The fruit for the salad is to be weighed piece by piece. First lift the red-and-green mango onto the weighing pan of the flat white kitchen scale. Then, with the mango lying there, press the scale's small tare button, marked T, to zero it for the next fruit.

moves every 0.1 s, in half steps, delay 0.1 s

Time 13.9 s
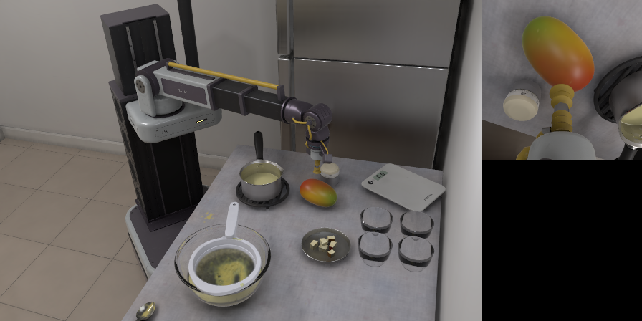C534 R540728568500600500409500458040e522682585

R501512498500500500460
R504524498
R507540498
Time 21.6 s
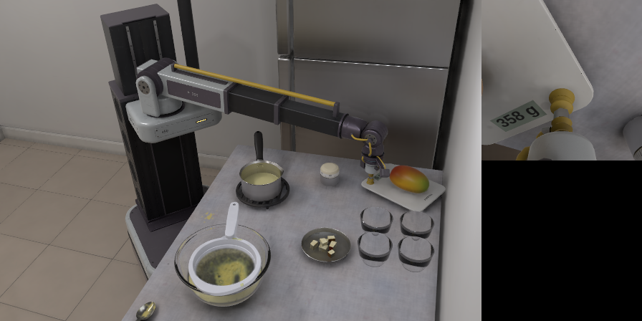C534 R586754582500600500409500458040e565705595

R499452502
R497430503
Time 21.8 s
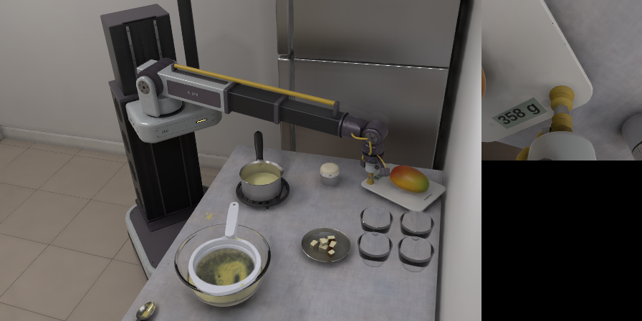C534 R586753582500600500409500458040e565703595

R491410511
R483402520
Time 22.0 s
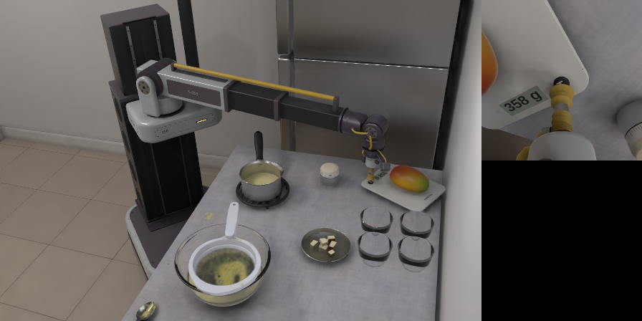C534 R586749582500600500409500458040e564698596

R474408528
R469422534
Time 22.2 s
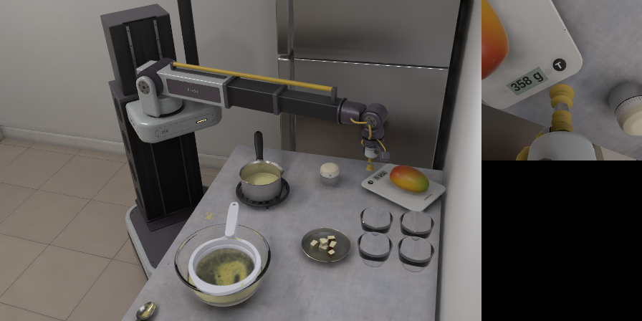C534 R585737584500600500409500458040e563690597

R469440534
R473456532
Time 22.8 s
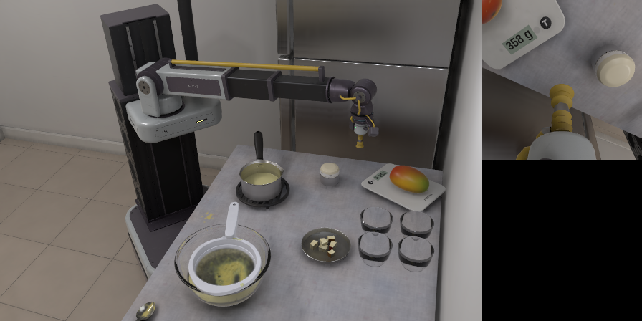C534 R577723593500600500409500458040e556677605

hold
R500500500
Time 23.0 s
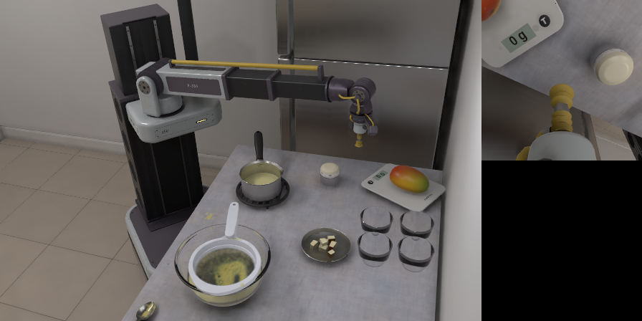C534 R577722593500600500409500458040e555677605

hold
hold
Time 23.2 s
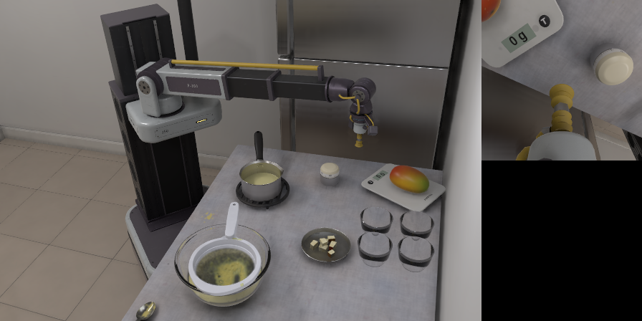C534 R577722593500600500409500458040e555677605

hold
hold
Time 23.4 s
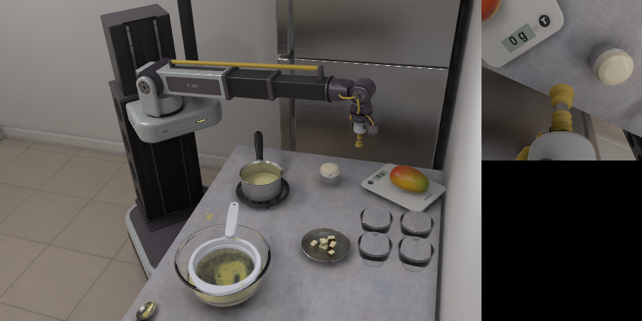C534 R577722593500600500409500458040e555677605

hold
hold
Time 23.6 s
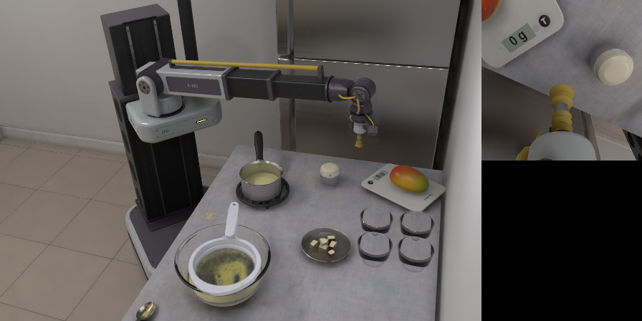C534 R577722593500600500409500458040e555677605

done
